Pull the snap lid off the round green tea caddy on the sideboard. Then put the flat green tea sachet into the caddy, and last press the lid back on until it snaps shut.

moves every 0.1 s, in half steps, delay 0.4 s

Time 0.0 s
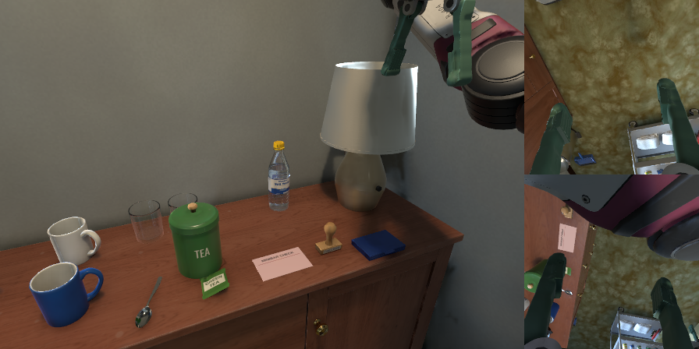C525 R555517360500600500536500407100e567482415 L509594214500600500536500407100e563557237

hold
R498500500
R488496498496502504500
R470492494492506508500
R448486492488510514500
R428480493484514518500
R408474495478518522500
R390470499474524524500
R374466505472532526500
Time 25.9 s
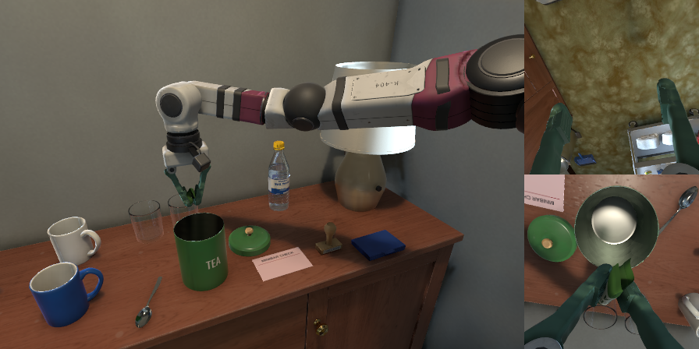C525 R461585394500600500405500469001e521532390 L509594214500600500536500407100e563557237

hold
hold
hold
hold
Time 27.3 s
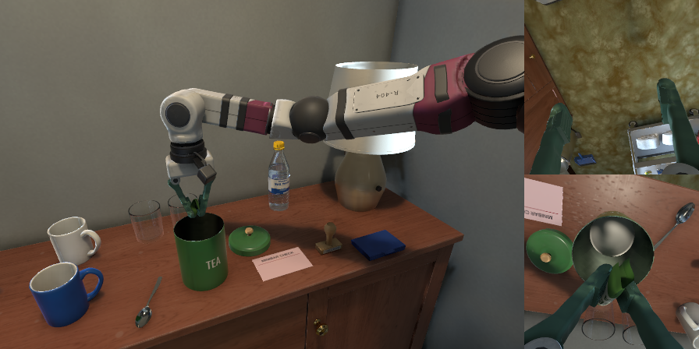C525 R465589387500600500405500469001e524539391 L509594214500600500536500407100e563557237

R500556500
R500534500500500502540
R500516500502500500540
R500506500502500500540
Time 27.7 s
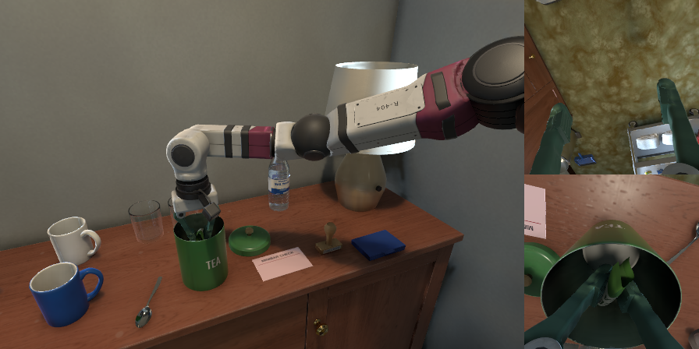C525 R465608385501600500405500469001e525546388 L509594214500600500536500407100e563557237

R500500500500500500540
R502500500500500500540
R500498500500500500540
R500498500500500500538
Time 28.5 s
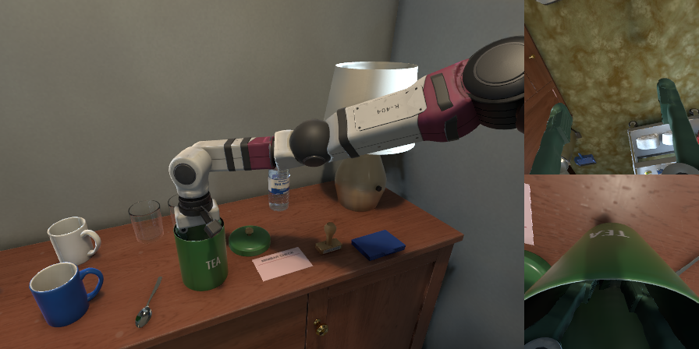C525 R465615385500600500405500469030e524548385 L509594214500600500536500407100e563557237

hold
hold
hold
hold
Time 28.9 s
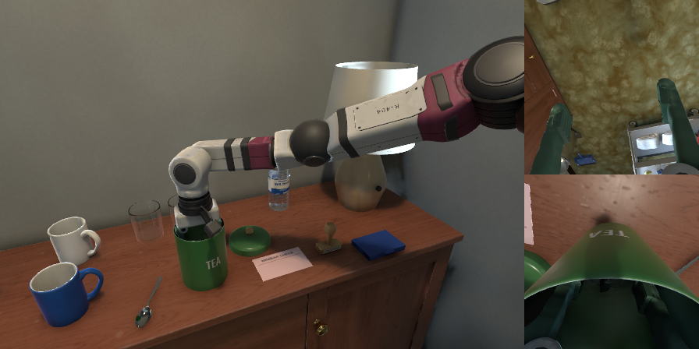C525 R465614385500600500405500469054e524548385 L509594214500600500536500407100e563557237

hold
hold
hold
hold
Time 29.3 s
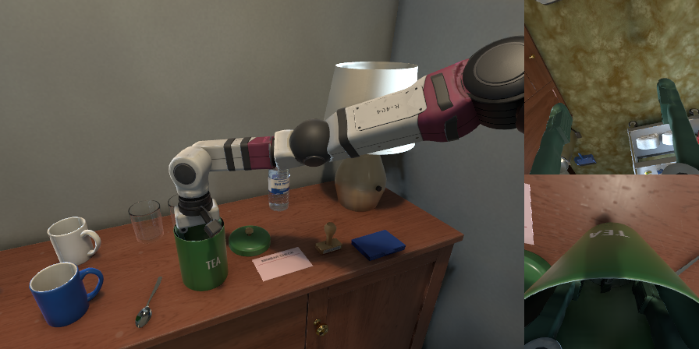C525 R465614385500600500405500469054e524548385 L509594214500600500536500407100e563557237

R502478500
R502450500
R500420502
R502400502
R508394508
R520404522500500500478
R542440548
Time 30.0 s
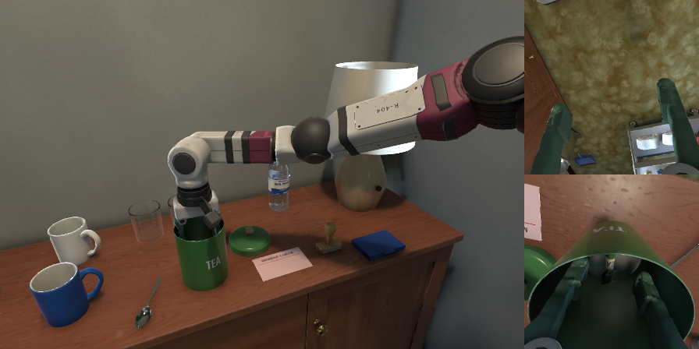C525 R466607385500600500405500469054e525547387 L509594214500600500536500407100e563557237

R563476572
R573500583
R573514581
R563540570
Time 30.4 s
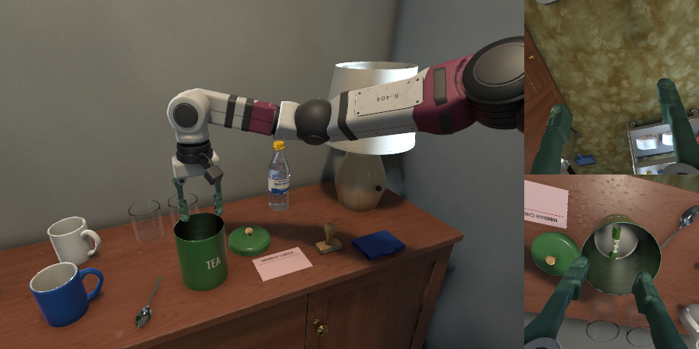C525 R468586389499600501405499469054e527541394 L509594214500600500536500407100e563557237

R550566554
R530578534
R514576518
R506556508
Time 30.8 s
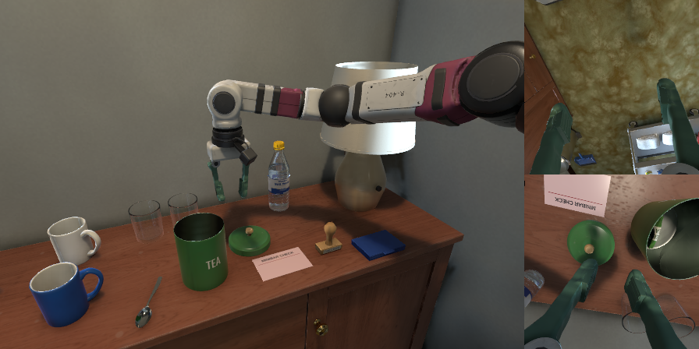C525 R484587406499600501405500469032e541537411 L509594214500600500535500407100e563557237

R504536504
R504516502
R502504500500500500500
hold
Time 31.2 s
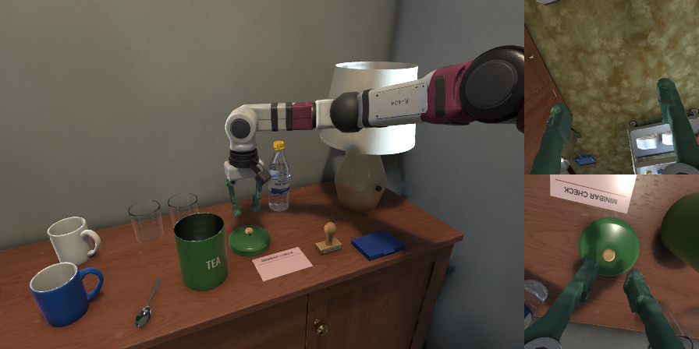C525 R490603413500600500405500469032e549542415 L509594214500600500536500407100e563557236

hold
R502518500
R502536500
R502548500
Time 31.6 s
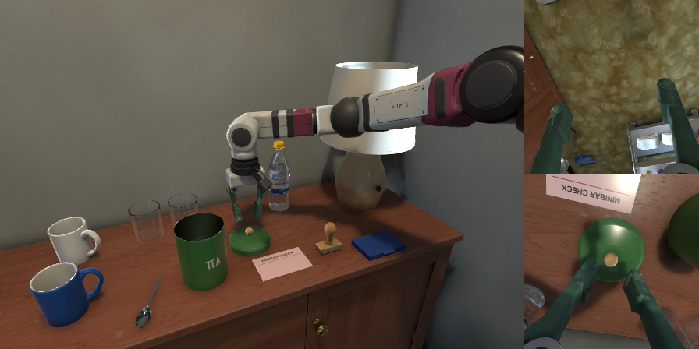C525 R490607413500600500405500469032e549544414 L509594214500600500536500407100e563557237

R502550498
R500540498
R500526500
R500512500
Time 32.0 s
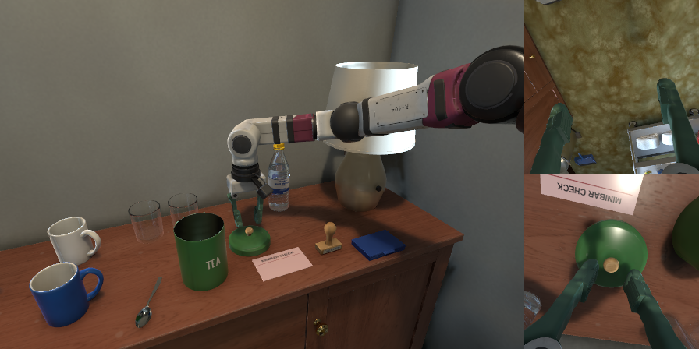C525 R490612413500600500405500469032e549547413 L509594214500600500536500407100e563557237

hold
R502502500500500500490
R502502500500500500490
R500502500500500500490
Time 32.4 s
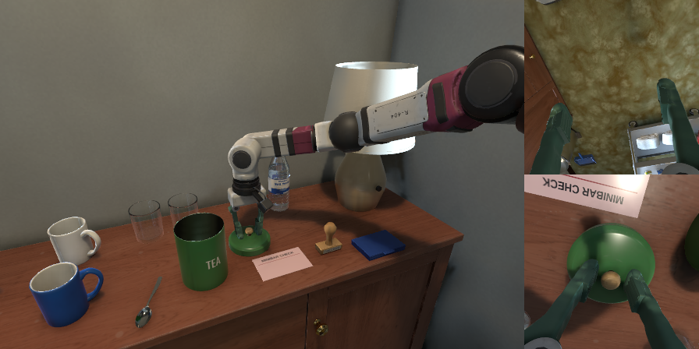C525 R490620413500600500405500469032e548551410 L509594214500600500536500407100e563557237

hold
R500502500500500500490
R500502500500500500476
hold
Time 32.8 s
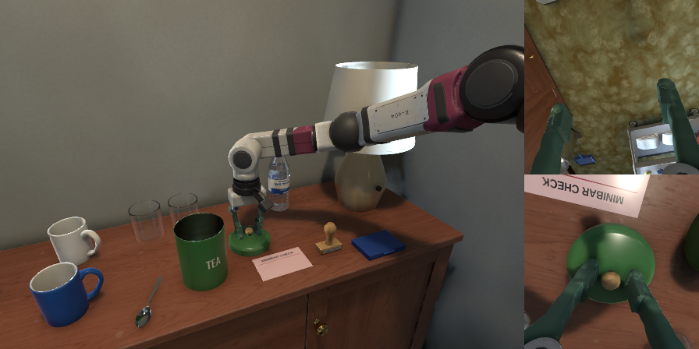C525 R490620413500600500405500469032e548551410 L509594214500600500536500407100e563557237

R500500500
hold
hold
hold
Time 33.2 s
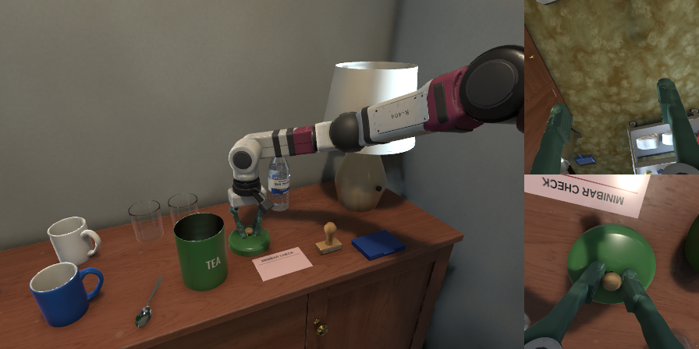C525 R490620413500600500405500469018e548552410 L509594214500600500536500407100e563557237

hold
R500478500
R500454500
R502426500
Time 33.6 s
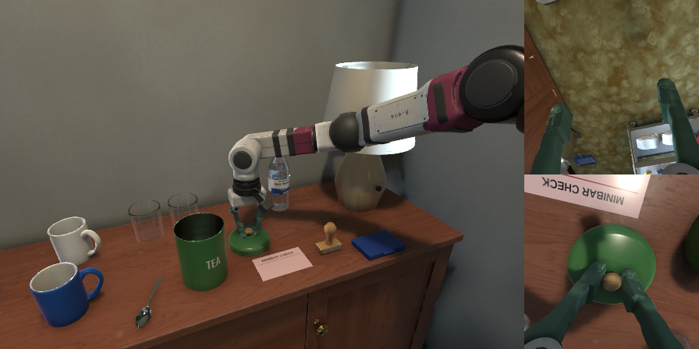C525 R490620413500600500405500469017e548552410 L509594214500600500536500407100e563557237

R502406500
R500396500
R498396496
R486402484
